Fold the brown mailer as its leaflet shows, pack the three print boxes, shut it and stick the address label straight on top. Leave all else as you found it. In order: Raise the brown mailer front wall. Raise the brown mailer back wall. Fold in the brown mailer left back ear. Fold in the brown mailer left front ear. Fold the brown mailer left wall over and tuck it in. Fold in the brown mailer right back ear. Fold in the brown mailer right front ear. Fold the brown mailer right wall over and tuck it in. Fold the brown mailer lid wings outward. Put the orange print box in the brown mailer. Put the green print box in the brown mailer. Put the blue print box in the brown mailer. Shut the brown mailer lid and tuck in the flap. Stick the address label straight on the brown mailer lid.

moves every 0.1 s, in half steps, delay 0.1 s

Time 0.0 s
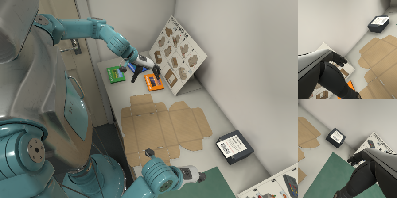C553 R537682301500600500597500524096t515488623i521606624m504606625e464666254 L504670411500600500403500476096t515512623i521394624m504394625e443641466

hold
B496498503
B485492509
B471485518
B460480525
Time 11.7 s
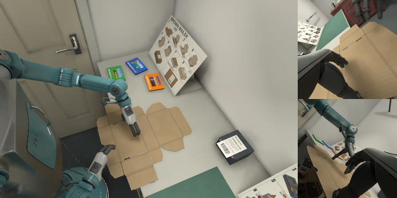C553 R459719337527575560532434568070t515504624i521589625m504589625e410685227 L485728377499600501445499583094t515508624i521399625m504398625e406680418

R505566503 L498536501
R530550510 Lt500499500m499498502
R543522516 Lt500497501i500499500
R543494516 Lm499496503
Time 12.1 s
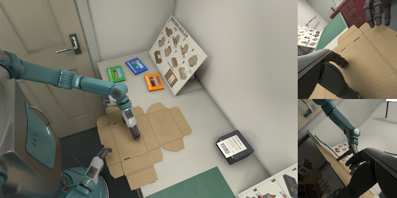C553 R460731338528574561531433568070t515504624i521589625m504589625e415688231 L485730377502600499445502583094t515510624i521400626m505402623e406680418

R530468510501498502500 Li500498500m498495503
R521450508500496506500 Lt499495501m498494503
R524440513499496510500
R532440521498500514500t498503500 Li500501500m498493502
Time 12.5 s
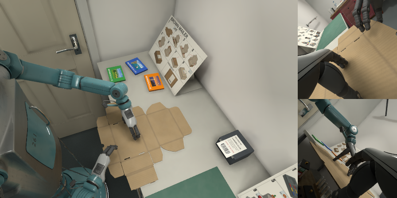C553 R465724340524575561532434568073t517501624i521589625m504589625e422687230 L485730377502600498445503583095t515509624i521398625m505402625e405680418

R544448530497514520500t498505500 Lt499495501m498493502
R556458538494530521500t498507501 L495534505t499494502m498492502
R563476542492540523500t498508501e456554602 L495534505506500508500
R568492541493546527500t499509501e455550623 Lt499493502m497491501
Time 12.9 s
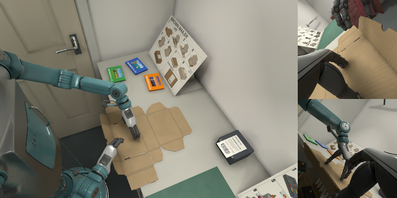C553 R472715345521579557546440566075t515499624i521589625m504589625e422691237 L485730377503600498445503583094t515509624i521399626m505402625e405680418

R571508536497550528500t500512501e460540626
R567524528499550527500t501513501e471526615 Lm497491501
R557544517502548523500t503513501e478514589 Lm497490501
R544556507504542518500t504513501e479506565 Lm498490500
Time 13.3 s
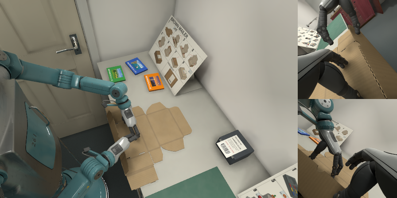C553 R485716351522586547576455547074t511500624i521589625m504589625e414699260 L485730377503600498445503584093t515508624i521399625m504401626e405681418

R526546503501526511500t504513501e484502537 Lt499495501
R518532503t504515501 L499532502508500510500m498490500
R517490492t502516501 L504516499520500520500t501496500m499490500
R519452474506500500500t501518501 L504504493529492524500
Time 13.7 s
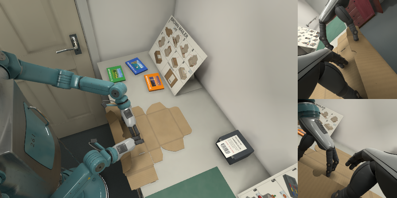C553 R489720351520588542588465532075t517499624i521589625m504589625e413700267 L485729377501600500445501584092t514506625i521399625m503399625e407680418

R533444445517494513500t500516500 L492506483523464523500t501501500
R544464421526486528500t499509500 L481512478513438514500t500504499m499493500
R552488413529482537500t498498500 L480516474506428508500
R554502413528482541500t498490500 L484518473504428507500t500503500m500494500
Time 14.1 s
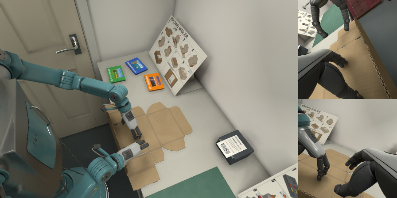C553 R496711340505584554590473534058t517516625i521589625m504589625e428695249 L483727374490599508424488564093t515505625i521399625m503396625e405682415

R555510417528484541500t499489500 L488518474504430507500m500495500
R556512422528486541500e557450443 L492516475504432509500m500496500
R560524439528490543500e543480495 L493524481499448498500
R564544471528496543500e545502541 L489534495495476478500m500498501
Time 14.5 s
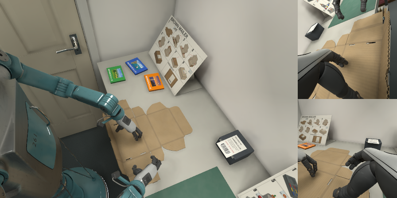C553 R505712325478571567591490540068t515506625i521589625m504589625e438686236 L482727368488599503404487526096t515508624i521399625m504395625e403687409

R549546496520500534500 L486536505497494474500
R524526502 L492528506499500489500m500498501
R506510500501500504500 Lm500500501
L495524505t500496501i500502500m500499500
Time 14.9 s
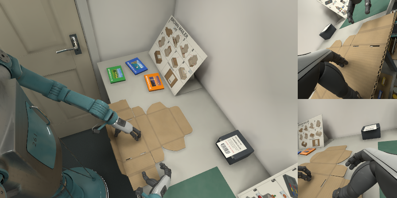C553 R514718321463554575591505542069t515505625i521589625m504589625e446686243 L481730366504600499402504517096t515509624i521399625m504396626e393691408

Lt500491502i500505501m500501500
R507506506501500502500 L490522506505498491500t500487502i500506501m500503500
R516516509502500509500 L487520503512498470500t500488502
R524520513501500511500 L485518502518498455500t500489503i500502501
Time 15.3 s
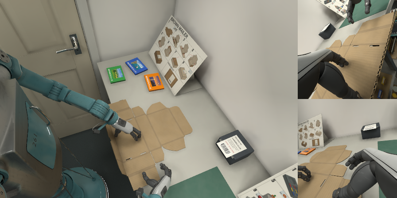C553 R514719321462554575591506542069t515505625i521589625m504589625e446686244 L481730366506600501402505517094t515509624i521403626m504395625e393691408

R527524514501500511500 L487518503520500449500t500491502i500500501
R518520526502500509500 L491520504515500460500t501493502i500499500m500503501
R498510547 L496520507508500479500t500492502i500500499m500503501
R481504563 L502522509t501489502i500502500m501505501
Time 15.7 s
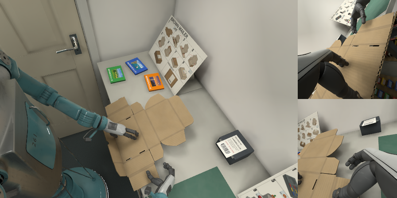C553 R518723325458550576590512542069t515505625i521589625m504589625e452686251 L480728366535593512408533519093t515508624i521404627m504395625e380696405

R474502567 Lt501483503i500504501m501507501
R474502567 Lt501480503i500506500m501507501
R476502568 Li500505500
R480502559 Lt501482503
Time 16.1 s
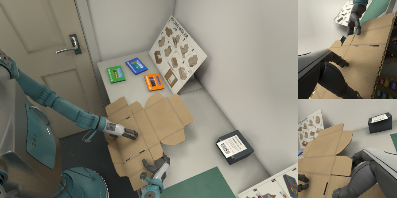C553 R513723338458550576590512542069t515505625i521589625m504589625e450688256 L479728366538592513408535520092t514508624i521406627m504396625e379696405

R484502543 Lt501485503i500503501m500504501
R488504528 L506524510498498506500t501488502i500501500m500503500
R496504514 L507526512492498521500t501490502i500499500m500502500
R500504506 L509528513489500532500
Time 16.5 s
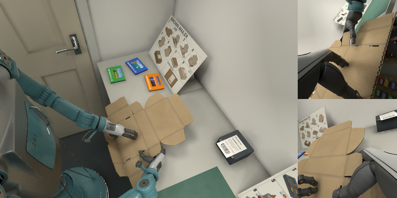C553 R509723347458549576590512542069t515505625i521589625m504589625e449690260 L479728366536592513408534519090t514506625i520406627m504397625e379696405

R500502508 L510528511488500536500t501492502
R497502510504502493500 L510530511488498538500t501494501i501499500
R494508509509504482500 L510532511487498540500t501495501m501502501
R486510505510510472500 L506530508491498535500t501494501
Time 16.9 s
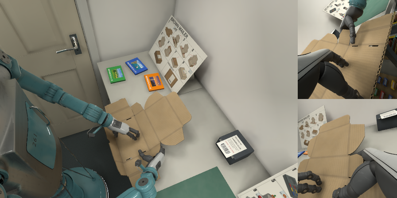C553 R509724348459550577591511541070t515505625i519592625m504589625e448690260 L480729366515599504403514518090t515506625i520405627m503396625e389693407

R478504505508516471500i503496501 L500530506t500494501
R472498503504518470500 Lt500495501i501497499
R470498504502518469500i503495501 Lt500495501
R476504506502512468500i504494501 Lt500497501i500496499m500500501
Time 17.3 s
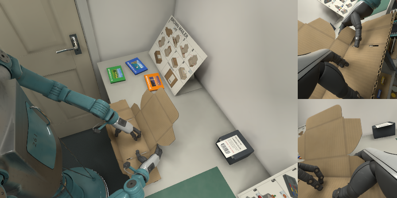C553 R505726348477552582595492531071t515505625i519593625m504589625e437695258 L481730367503600499401503517090t515507624i521405627m504397625e394691408

R486512507503506466500i504493501
R492518506503502466500i504492501 Lt500498500i500496499
R496524507503500464500i504492501 L495526505500500506500
R495528509502498463500t494501500i501497501m500499500 L495526505t500496501i500499500
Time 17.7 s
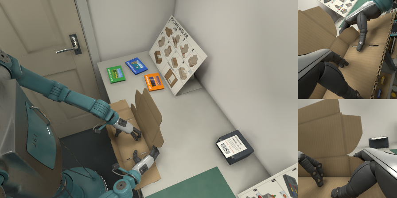C553 R504728348496552585593470523070t521505625i521591625m504589625e429697258 L482730366502600500401502517093t515508624i521402626m503398625e394691407

R495526511501498471500t490505500i500496500m500497499 Lt500497501
Rt486501500i500498500m500498499 Li500499500
R495520509t484498501
Rt484495501i501498501m500501501 Lt500497501i501500500m501501501
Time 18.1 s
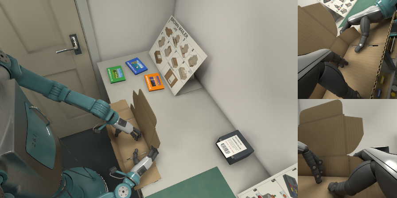C553 R504729348503549587587455522063t532511624i520591625m504587625e424699266 L481730366502600500401502517093t515507624i521401626m503397625e394691407

Rt484494501i501498501 Lt500493501i500504500
R497508510t484493500i501498500 Lt501483502i500510501m501505501
R497496510i501498500m500501500e499500487 Lt501470501i500518501m501509501
R495494509495500495500e503498482 Lt502460500i500522501m501513501
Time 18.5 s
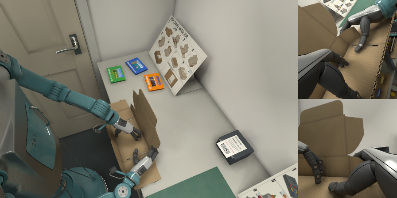C553 R504729348504549587587455522064t530511624i519592625m504588626e424699266 L481730366502600500401502517091t515507624i521404626m503397625e395691407

R495500505e499498487 Lm501513501
R493514502e495500505 L492522506t502466497i500519499m500510500
R495526503e491504518 L492514508t502472495i500518498m500507500
R495526503t488493501e490504520 L494482515499498502500t503472492i500520496m500516498
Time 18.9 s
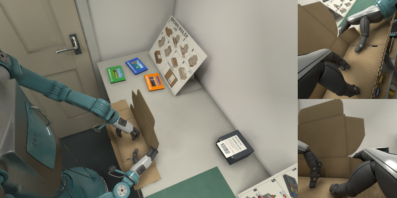C553 R504728348504549587587455521065t528511624i519593625m504589625e424698263 L481729367500600499402500517040t516472624i521422626m504412625e395691408

R495524505t487493501e491502516 L490442528496498501500t499511500i500502499m500509500
R495522505e492502514 L483430556485496496500t498525503i500488500m500501500
Re491502516 L475458572476496496500t498527503i500483501m500492501
L483486549
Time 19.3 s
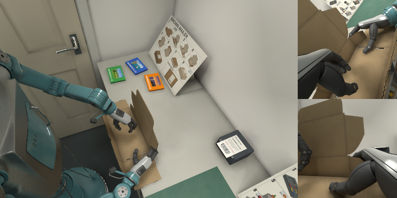C553 R503729348503549587586455522064t530512624i521593625m504589625e425698263 L477718376501599490401503515052t515485625i521419625m504418625e390689417

L495498517
Li500498500
hold
hold
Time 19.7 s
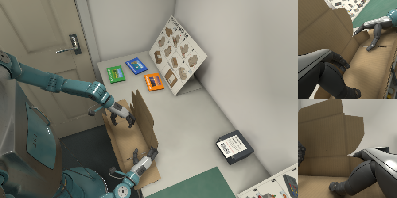C553 R504729348503549587586455522064t530512624i521593625m504589625e425698264 L476718378502599488401504515062t515491624i521415626m504414626e388688418

R501502502500500500500
hold
hold
hold
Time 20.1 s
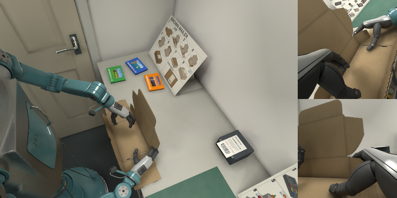C553 R504728349502549587587456522066t527509625i520592625m504589625e425698263 L476718378502599488401503515062t515492624i521414626m504414626e388688418

hold
hold
R494520500494500490500 L491496527490500497500
R491530502491502487500 L480492553482498497500
R491530504 L474490566478496498500
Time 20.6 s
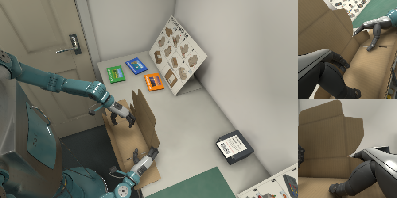C553 R504728348504549587586454522065t530511625i520592625m504589625e424698264 L475717381503599484401505514062t515492624i521414626m504414626e383687423

L476492566476498498500
R495526505495500495500 L473492580470498496500
L466490595466496495500
R493524504 L475490601464494497500
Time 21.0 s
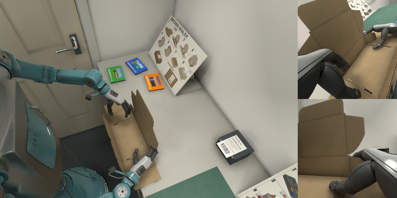C553 R504729348505550587585453522062t531514624i521594625m504589625e424699265 L470715393505595468401509512062t515492624i521414626m504414626e374683430

L496492594466494497500
R495524505 L538502574474494497500
L572516548482496499500
L570542510
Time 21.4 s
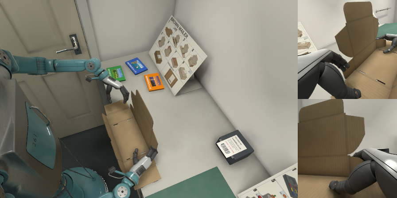C553 R503729348505550587585452522062t531515624i521594625m504589625e423699265 L469713412510584447401515504062t515492624i521414626m504414626e369678436

L543560485
L496548476506504500500
L461524477513508499500
L450506472521512497500
